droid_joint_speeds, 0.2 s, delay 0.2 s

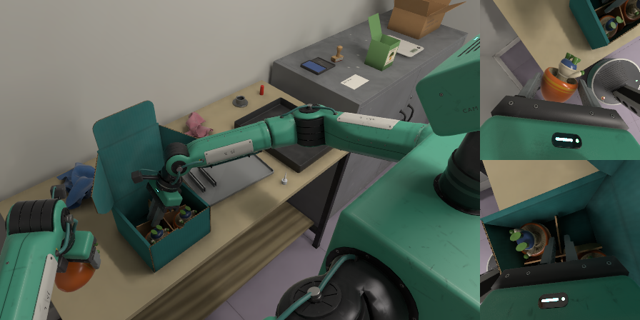R joints 72 -1 -91 61 -96 57 -22, 643 192 81, 5 44 -90, 99 -13 -1, 18. L joints 59 76 -58 111 -98 80 -9, 544 425 229, 22 -12 -97, -67 -74 -6, 76. Torso joints 695. Base. Camera 31 467 906, 52 -52 -68, -68 -74 4

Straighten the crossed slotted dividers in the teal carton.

[0.00, 0.00, 0.00, 0.01, 0.00, 0.01, 0.01, 0.87, 0.00, 0.00, 0.00, 0.00, 0.00, 0.00, 0.00, 0.38, 0.000, 0.000, 0.000, 0.00]
